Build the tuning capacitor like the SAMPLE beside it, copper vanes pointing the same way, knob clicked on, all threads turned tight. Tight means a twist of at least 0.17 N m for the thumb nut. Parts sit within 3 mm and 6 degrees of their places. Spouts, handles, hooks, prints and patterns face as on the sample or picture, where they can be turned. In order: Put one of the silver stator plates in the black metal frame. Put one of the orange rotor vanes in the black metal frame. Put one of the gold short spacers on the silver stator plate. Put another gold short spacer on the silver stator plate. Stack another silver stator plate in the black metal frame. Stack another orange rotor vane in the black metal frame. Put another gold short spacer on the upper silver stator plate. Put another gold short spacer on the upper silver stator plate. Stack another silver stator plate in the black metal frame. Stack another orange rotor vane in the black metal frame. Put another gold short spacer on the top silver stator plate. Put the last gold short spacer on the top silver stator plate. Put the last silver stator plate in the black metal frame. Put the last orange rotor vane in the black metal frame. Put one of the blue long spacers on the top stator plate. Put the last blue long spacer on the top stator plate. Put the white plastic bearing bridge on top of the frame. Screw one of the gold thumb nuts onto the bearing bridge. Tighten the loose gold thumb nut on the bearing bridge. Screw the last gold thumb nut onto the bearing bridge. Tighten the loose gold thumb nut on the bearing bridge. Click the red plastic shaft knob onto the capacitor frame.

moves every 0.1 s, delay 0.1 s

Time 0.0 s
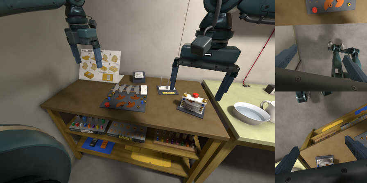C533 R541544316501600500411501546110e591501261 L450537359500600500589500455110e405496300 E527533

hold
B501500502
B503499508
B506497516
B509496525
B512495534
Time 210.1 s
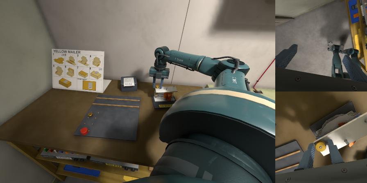C536 R531605395500600499600500496032e580548338 L358542216500600500567500574110e403501157 E452537

R500500500500438500500
R500500500500437500500
R500500501500437501500
R500499500500438501500
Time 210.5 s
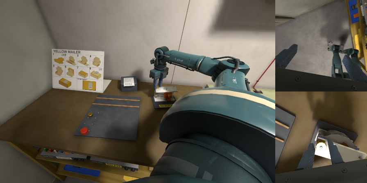C536 R531605395500600500565500576032e580548338 L358542216500600500567500574110e403501157 E452537

R500500500500438500500
R500500500500438500500
R500500500500438500500
R500500500500438501500
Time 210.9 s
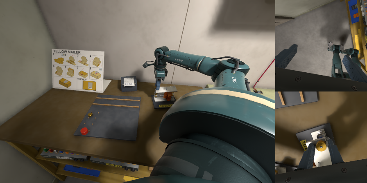C536 R531605395500600499481501598032e580549338 L358542216500600500567500574110e403501157 E452537

R500500500500438500500
R500500500500439500500
R500500500500438500500
R500500500500438501500
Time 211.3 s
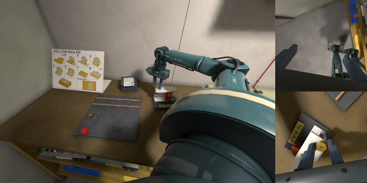C536 R531605395500600499411501546032e580549338 L358542216500600500567500574110e403501157 E452537

R500499500500442501481
R500500500500463500500
R500500500
R500500500500498500500
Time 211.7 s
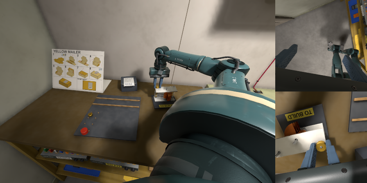C536 R531605395500600499400500493022e580549338 L358542216500600500567500574110e403501157 E452537

R500500500500503500500
R500501500500517500500
R500503500500533500500
R500504500500541500500
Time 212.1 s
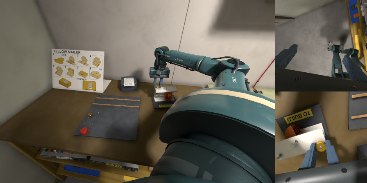C536 R531605395500600499401500516022e580549338 L358542216500600500567500574110e403501157 E452537

R500505500500542500500
R501506500500543500500
R501507500499543500500
R501507500499543499500
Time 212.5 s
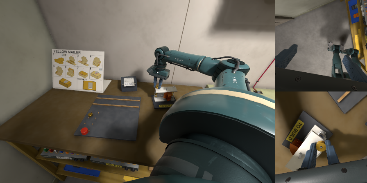C536 R531605395499600500429500570022e580548338 L358543216500600500567500574110e403501157 E452537

R501507500499543499500
R501507500499543499500
R501507500499543499500
R501507500499542499500
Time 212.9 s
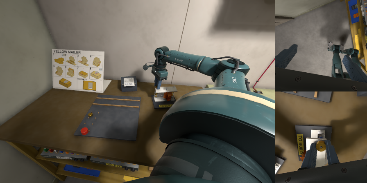C536 R531605395500600500483500598022e580549338 L358543216500600500567500574110e403501157 E452537

R501507499499542500500
R501507499499543500500
R501507499499543499500
R501507499499543499500
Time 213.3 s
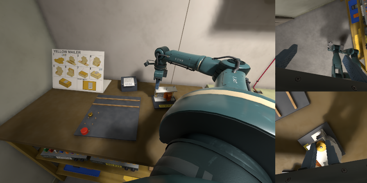C536 R531605395500600500542500591022e581548338 L358543216500600500567500574110e403501157 E452537

R501507499499543499500
R501507499499543500500
R501507499498543500500
R501507499498543500500
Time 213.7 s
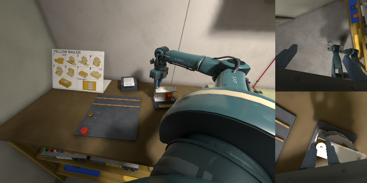C536 R531605395500600500587500549022e581548338 L358543216500600500567500574110e403501157 E452537

R501507499499543500500
R501507499499543499500
R501507499499543500500
R500507499499543500500
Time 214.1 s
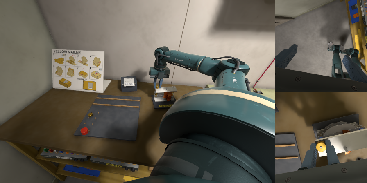C536 R531605395500600501599500489022e581548338 L358542216500600500567500574110e403501157 E452537

R500507499498542500500
R500507499498542500500
R500507499499543500500
R500507499499543499500
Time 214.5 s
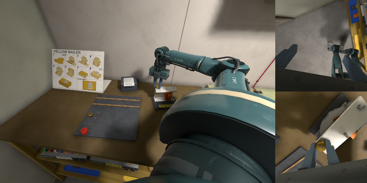C536 R531605395500600500575500434022e580549338 L358542216500600500567500574110e403501157 E452537

R500507499499543500500
R500507499499543500500
R500507499499543500500
R500507499499542500500
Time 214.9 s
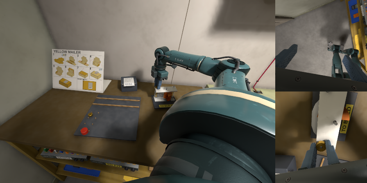C536 R531605395500600501523501403022e580548338 L358542216500600500567500574110e403501157 E452537

R500507499499540500500
R500507499499526500500
hold
hold
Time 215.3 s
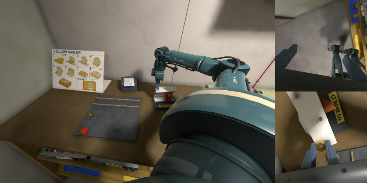C536 R531605395500600501485501401022e581548338 L358542216500600500567500574110e403501157 E452537

hold
R500504499
R500502499500500500510
R500501499
hold
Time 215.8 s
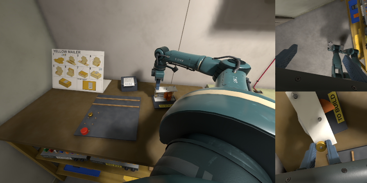C536 R531605395500600501485501401032e581548337 L358542216500600500567500574110e403501157 E452537

hold
R500500500500496501500
R500500500500475501500
R500500500500452500500
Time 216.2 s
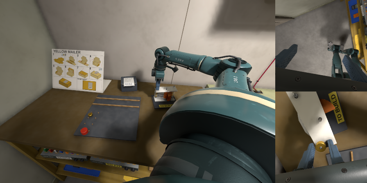C536 R531605395499600501499501400032e581547337 L358542216500600500567500574110e403501157 E452537

R500500500500441500500
R500500500500438500500
R500500500500438500500
R500500501500438500500
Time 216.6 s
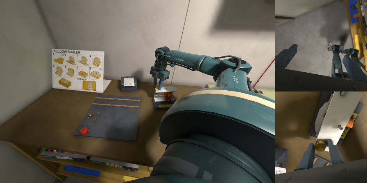C536 R531605394499600500576500435032e581548337 L358542216500600500567500574110e403501157 E452537

R500500501500438500500
R500500500500438500500
R500500500501438500500
R500500500501438500500
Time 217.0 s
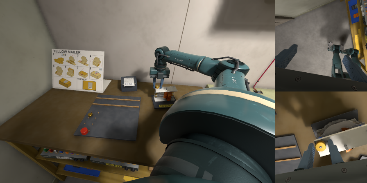C536 R531605395500600499598500519032e580549338 L358542216500600500567500574110e403501157 E452537

R500500500500438500500
R500500500500438500500
R500500500500438501500
R500500500500438500500
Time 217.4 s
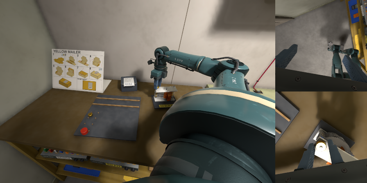C536 R531605395500600499546501589032e580549338 L358542216500600500567500574110e403501157 E452537

R500500500500438500500
R500500500500438501500
R500500500500438501500
R500500500501438500500
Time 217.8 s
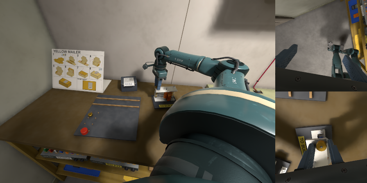C536 R531605395500600499460501592032e580549338 L358542216500600500567500574110e403501157 E452537

R500500500501438500500
R500500500500437500500
R500500500499438500500
R500500500500442500481
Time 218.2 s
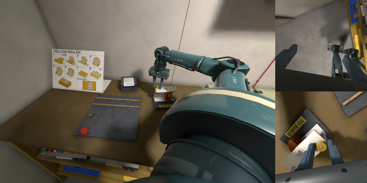C536 R531605395500600499403500525032e580549338 L358542216500600500567500574110e403501157 E452537

R500500500500463500500
R500500500500486500500
hold
R500500500500503500500
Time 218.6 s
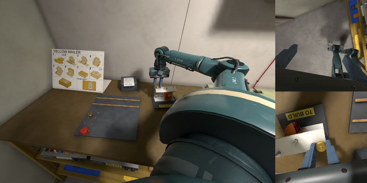C536 R531605395500600499400500492022e580549338 L358542216500600500567500574110e403501157 E452537

R500502500500517500500
R501504500500533500500
R501506500500541500500
R501508500500541500500
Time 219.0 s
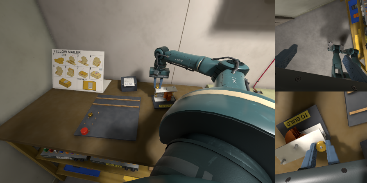C536 R531605395500600500405500531022e580549338 L358543216500600500567500574110e403501157 E452537

R501509500499531500500
R501509500499521500500
R501510500499516500500
R501511500499515500500
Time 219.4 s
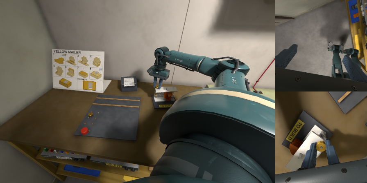C536 R531605395500600500421500562022e580549338 L358543216500600500567500574110e403501157 E452537

R501511500499515500500
R501512500499516499500
R501512500499525499500
R501512500499536500500
